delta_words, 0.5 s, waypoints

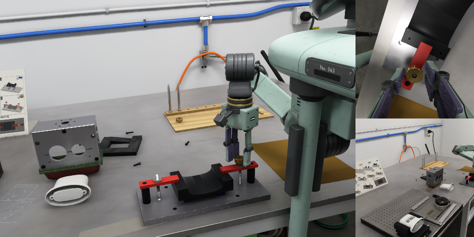R 143 411 784, 0 100 0, -62 0 78, 38. Base. Camera 516, -2 35 94, 100 6 0

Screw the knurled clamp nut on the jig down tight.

R right 0 ccw 63 B500500500
